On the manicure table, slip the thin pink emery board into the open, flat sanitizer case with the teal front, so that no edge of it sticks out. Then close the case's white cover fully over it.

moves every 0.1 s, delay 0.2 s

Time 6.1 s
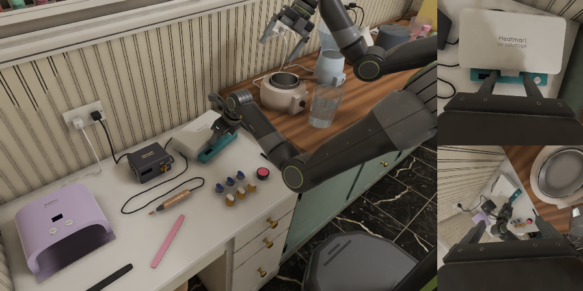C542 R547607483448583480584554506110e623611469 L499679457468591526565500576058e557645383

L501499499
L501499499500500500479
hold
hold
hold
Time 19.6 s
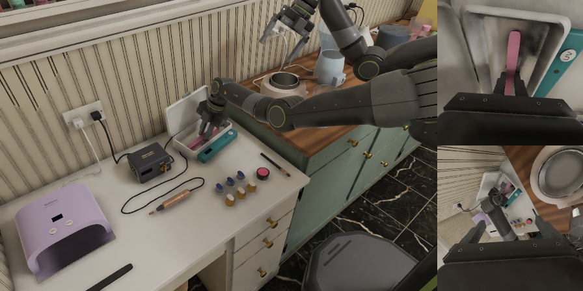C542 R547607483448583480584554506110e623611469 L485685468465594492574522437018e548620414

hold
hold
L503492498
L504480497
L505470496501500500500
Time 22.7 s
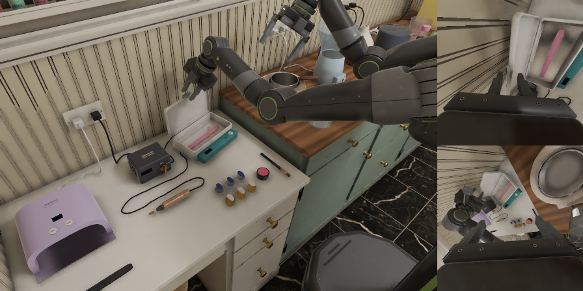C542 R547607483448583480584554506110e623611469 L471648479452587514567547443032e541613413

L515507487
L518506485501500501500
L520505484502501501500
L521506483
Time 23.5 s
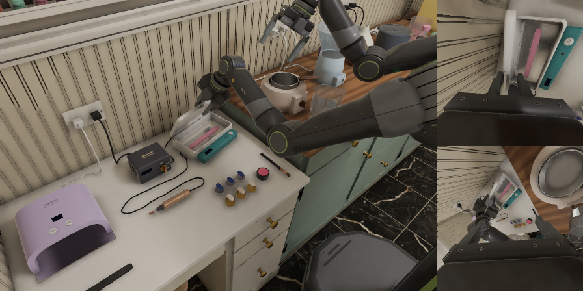C542 R547607483448583479584554506110e623611469 L485656467450585518566551444032e550633399

L516517487502500501500
L514519488502500501500
L512520491502501501500
L510519493502501501500
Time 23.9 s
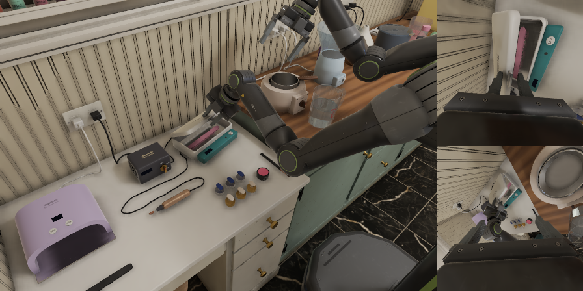C542 R547607483448583479584554506110e623611469 L492664462450584522565553445032e556642391

L508518494
L506516496501500501500
L505514497501501501500
L504512498
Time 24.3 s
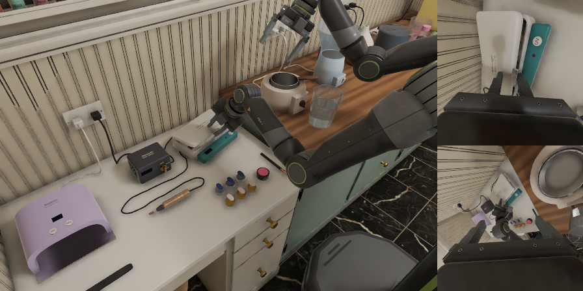C542 R547607483448583480584554506110e623611469 L495673459449583524564555446032e561646386

L503510498501500500500
L502505499
L501501500
hold
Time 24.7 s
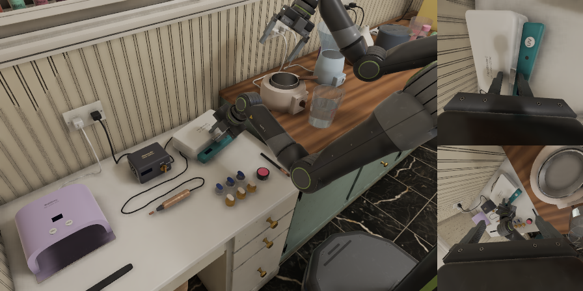C542 R547607483448583480584554506110e623611469 L495677458449582525563556446032e563648385

hold
L508491495499500500538
L514480490499500499500
L511470484496500497500
L504464478492499494500
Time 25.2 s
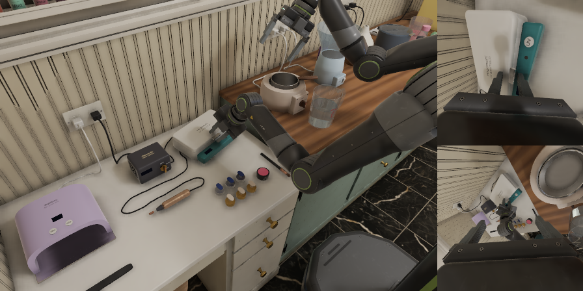C542 R547608483448583479584554506110e623611469 L497675457449582525563555446032e564649383

L498461475490499492500
L496462475489499491500
L496468479491499492500
L498476485493499494500
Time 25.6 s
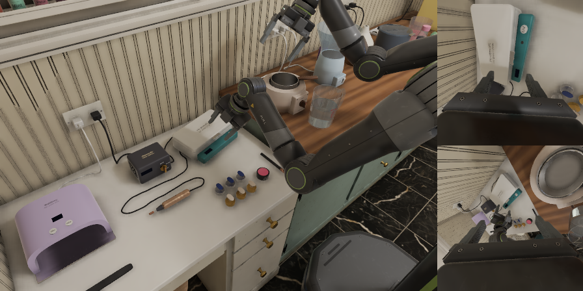C542 R547607483448583480584554506110e623611469 L498660447457589514568543441070e553642383

L500486492
hold
L501499499
hold
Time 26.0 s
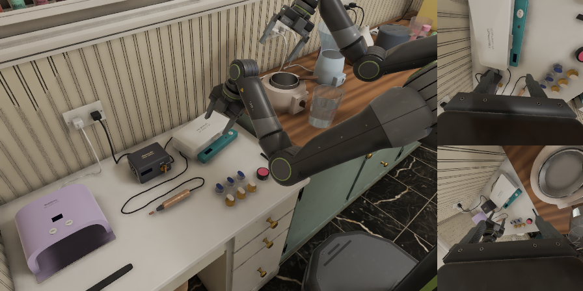C542 R547607483448583480584554506110e623611469 L497652442463593507572533439070e547638383

hold
hold
hold
hold
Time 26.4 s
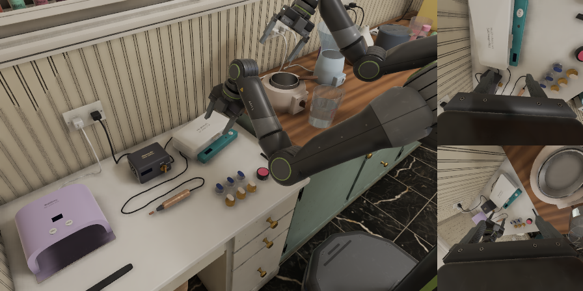C542 R547607483448583480584554506110e623611469 L497652442463593507572533439070e547638383

hold
hold
hold
hold
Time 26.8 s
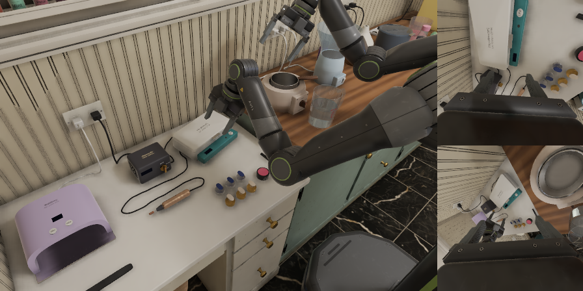C542 R547607483448583480584554506110e623611469 L497652442463593506572533439070e547638383

done
